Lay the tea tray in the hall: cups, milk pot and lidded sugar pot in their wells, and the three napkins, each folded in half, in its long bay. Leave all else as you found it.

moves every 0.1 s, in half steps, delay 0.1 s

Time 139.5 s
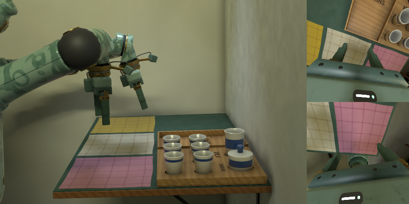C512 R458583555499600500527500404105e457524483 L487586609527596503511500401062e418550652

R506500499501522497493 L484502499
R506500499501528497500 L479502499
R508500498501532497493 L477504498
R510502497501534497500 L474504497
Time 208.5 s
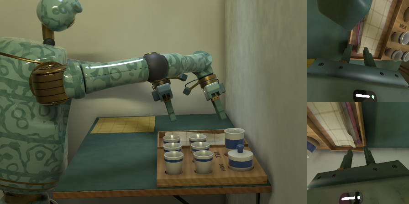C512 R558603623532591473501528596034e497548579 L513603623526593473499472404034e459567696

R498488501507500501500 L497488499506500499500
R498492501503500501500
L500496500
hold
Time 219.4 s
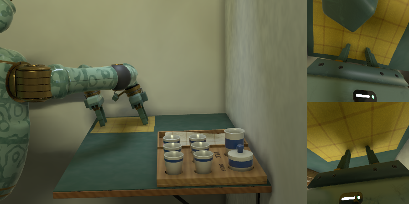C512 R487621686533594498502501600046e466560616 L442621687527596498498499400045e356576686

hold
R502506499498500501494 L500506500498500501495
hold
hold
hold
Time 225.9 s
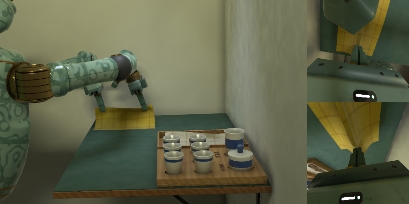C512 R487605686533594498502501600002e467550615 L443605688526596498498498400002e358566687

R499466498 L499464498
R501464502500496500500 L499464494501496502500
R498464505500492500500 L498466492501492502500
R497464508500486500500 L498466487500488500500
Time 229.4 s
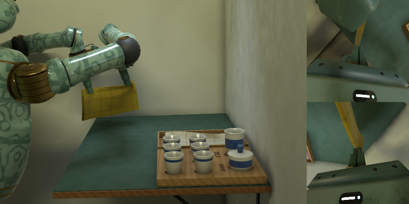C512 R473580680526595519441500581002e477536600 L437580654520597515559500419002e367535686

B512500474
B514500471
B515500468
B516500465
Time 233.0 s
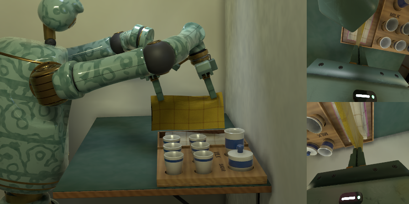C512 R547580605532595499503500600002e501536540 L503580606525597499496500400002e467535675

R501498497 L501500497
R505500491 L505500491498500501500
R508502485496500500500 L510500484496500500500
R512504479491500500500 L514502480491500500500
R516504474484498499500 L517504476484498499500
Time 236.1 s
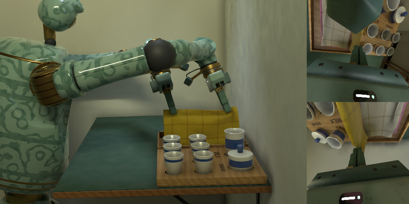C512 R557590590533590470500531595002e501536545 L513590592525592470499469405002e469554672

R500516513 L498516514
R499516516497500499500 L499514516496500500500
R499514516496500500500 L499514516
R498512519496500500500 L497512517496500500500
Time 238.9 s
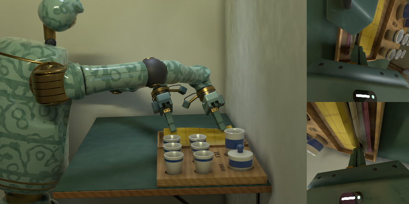C512 R557612613533582453501550587002e495552583 L513611615526584452500450413002e457579698

hold
hold
R500498504499500503500 L499500503498502501500
R499500512 L500502509
R498502514502500499500 L500504513500500500500
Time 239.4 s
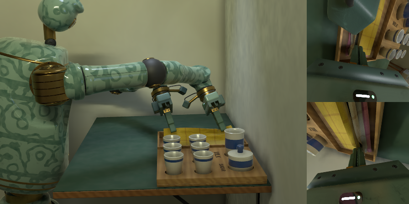C512 R557612613532582452500550587002e495553584 L513612615526584452499450413002e457579699

R499502512504502498524 L499504512504500500524
R499498507 L499500507
R498496505 L499494503
R500492504502500499500 L499492503502500499500
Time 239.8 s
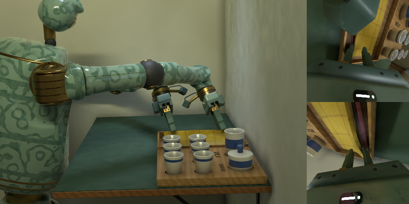C512 R557612616532583453501549587026e493554587 L513612617525585453499451413026e457579700

R500492504504500500500 L498492505504500500500
R499490507507498501500 L499492507507500501500
R498488510509500500500 L498490510509500500500
R499486512511500499500 L498486514511500499500
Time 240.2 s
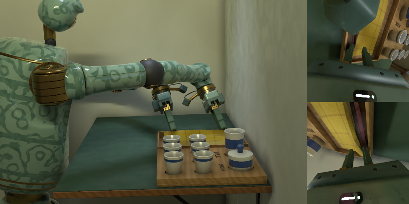C512 R557611618532584457500546589026e494553586 L513611619525586456499455411026e458576700

R499486516513500500500 L500484518513500498500
R498482519516500501500 L500482518515500499500
R500480518518500500500 L499480516518500500500
R500474513517500498500 L497476513518500500500
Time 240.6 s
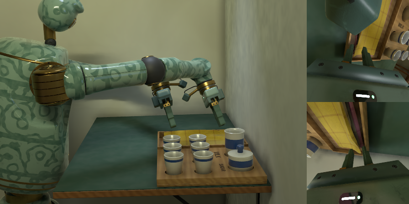C512 R557607621532588466501536593026e495550583 L513607623526590465499464407026e459569700

R498472510515500499508 L498474510515500499508
R498472505512500501500 L499472507512500501500
R499476503509500500509 L500476504509500500512
R498482501508500498500 L500482500509500500500
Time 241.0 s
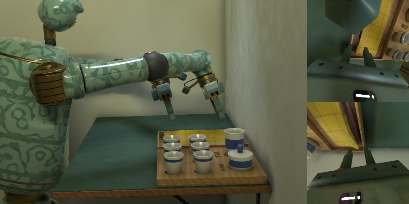C512 R557603623532591474501527596034e497547579 L513602625525593474499473404034e461563699

R500486500506500499500 L499486498
hold
R498496501 L498496501
hold
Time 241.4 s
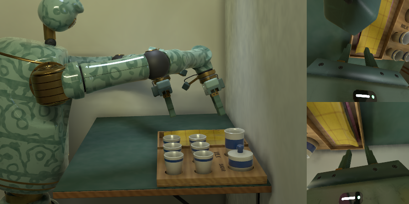C512 R557600624532592478501523597040e498545576 L513600625525594477499477403040e462560697

R499498498
hold
hold
R494492496500500500515 L494494496502500499515
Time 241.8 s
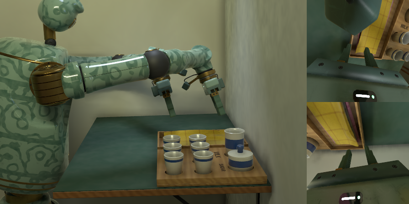C512 R557600623532592478501523597040e498545576 L513600625525594477499477403040e462560698

R488486495502500499530 L488486493502500499530
R480476490504500500500 L478476486504500500500
R471470485509500500515 L467472483509498500515
R461466479513500500500 L458470478515500499500
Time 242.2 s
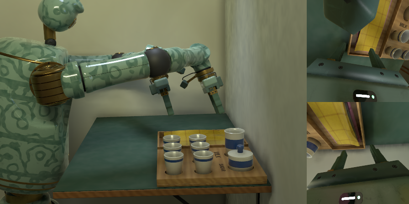C512 R554596622532593480501521598083e500541569 L510596623526595480499479402083e463555696

R453468476518500500515 L452470475520500499515
R451470477521500501500 L450474475521500501500
R448476476521500501510 L448476476521500501510
R447480477516500501500e502506432 L447480477516498501500e504452462
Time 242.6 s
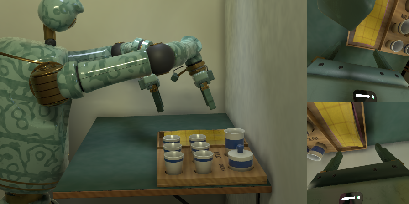C512 R544590617533594493501507600110e502539551 L500590618526596493499493400110e465542689

R446484475512500501500 L444484476511498499500
R447488479 L447488479506500499500
R453492481 L454490483
R467494487 L467492487
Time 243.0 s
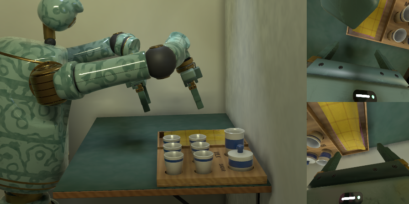C512 R534587613533594500501500600110e501539543 L490587613527596500500500400110e465535684

R478496491 L479496493
L489498496
R496498500
hold
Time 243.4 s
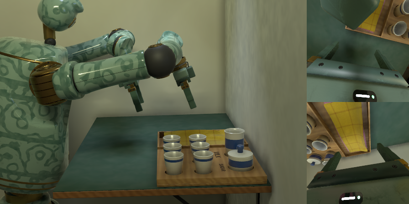C512 R529586611532595500501500600110e501538540 L485586611526596501500501400110e464532683

hold
B499500500
B492502500
B478506500
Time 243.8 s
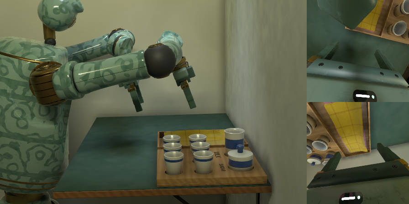C512 R529586611532595500501500600110e501538540 L485586611526597500500501400110e464532683

B463511501
B452514500
B448518497
L498500501 B449516500
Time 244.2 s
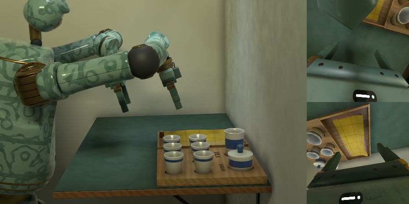C512 R511586611532595500501500600110e480538540 L466586611526596501500501400110e443532682

B455513501
B465509501
B479504501
hold
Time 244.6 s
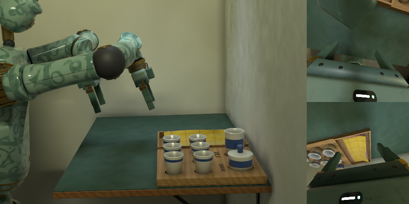C512 R492586611533595500501500600110e464538540 L447586611527596501500501400110e427532683

hold
hold
hold
hold
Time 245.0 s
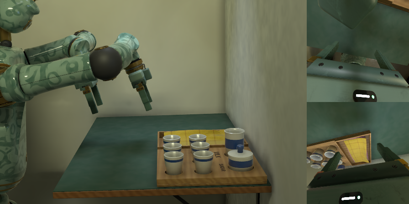C512 R492586611532595500501500600110e464538540 L448586611526597501500501400110e427533682

hold
hold
hold
hold
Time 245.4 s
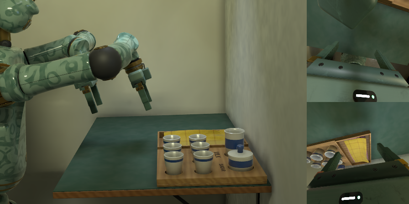C512 R492586611532595500501500600110e464538540 L448586611526597501500501400110e427532682

hold
hold
hold
hold
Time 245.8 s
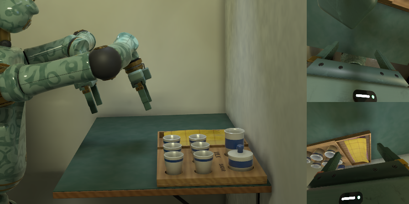C512 R492586611532595500501500600110e464538540 L448586611526597501500501400110e427532682

hold
hold
hold
hold
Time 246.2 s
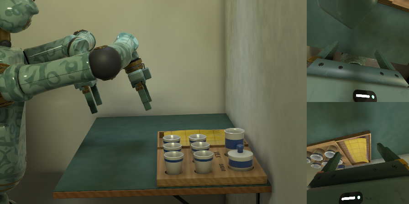C512 R492586611532595500501500600110e464538540 L448586611526597501500501400110e427532682

done
